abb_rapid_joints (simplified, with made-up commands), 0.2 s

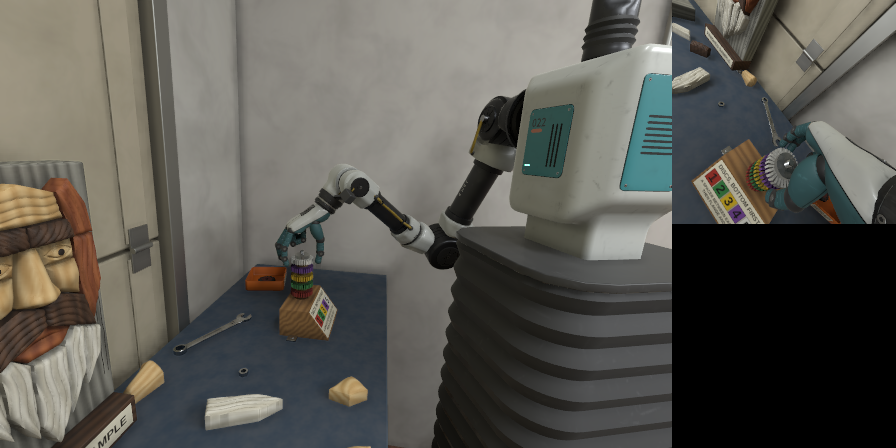R joints 7 19 123 19 -91 7, 443 -284 1006, 0 0 -100, 100 7 0, 64, tips 14 8 125, 24 86 126, 6 86 125, -10 42 58, -22 41 53. Torso joints 449. Base. Camera 494 480 1275, -17 -96 -23, -99 16 4
MoveAbsJ [6.7,18.9,123.1,18.5,-90.9,7.2], v10, fine, tool0;
g_MoveTo 63.7;
Set_thumb [14.1,7.7,124.6];
Set_index [24.3,86.4,125.6];
Set_middle [6.3,86.4,125.3];
Set_ring [-10.0,42.3,58.1];
Set_little [-22.0,40.7,52.7];
Set_torso [449.3];
Set_base [0.0,0.0,0.0];

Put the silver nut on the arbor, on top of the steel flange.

MoveAbsJ [9.9,20.0,125.9,19.6,-96.3,9.0], v200, fine, tool0;
g_MoveTo 65.1;
Set_thumb [15.1,6.3,124.4];
Set_middle [6.3,87.7,125.3];
Set_ring [-9.9,39.3,62.1];
Set_little [-21.0,38.7,56.7];
Set_base [0.0,0.1,0.0];
